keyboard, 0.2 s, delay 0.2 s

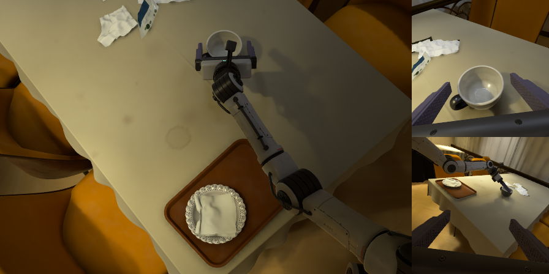R 637 998 441, -92 35 15, 13 -9 99, 128. L 10 1150 763, -2 56 83, 100 0 2, 128. Camera 1235, -4 92 39, 100 4 0

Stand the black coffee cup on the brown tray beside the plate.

L> f6 w4
